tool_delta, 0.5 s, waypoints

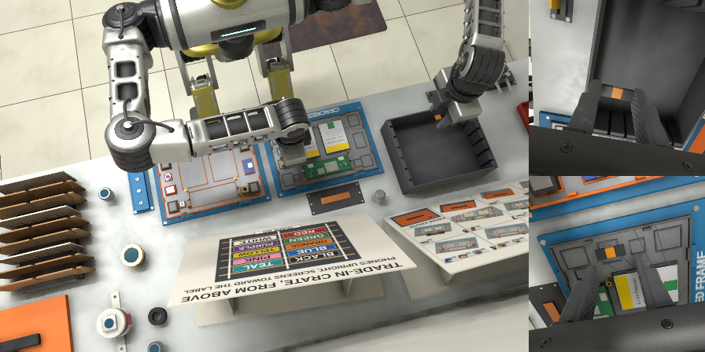R 35 953 341, 1 100 0, -25 0 97, 40. L 373 890 410, 0 100 0, 24 0 -97, 33. Base. Camera 989, -2 96 29, 100 2 0

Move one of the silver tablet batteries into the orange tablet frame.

R486509494500500466500 L500500500500499500497 B500500500
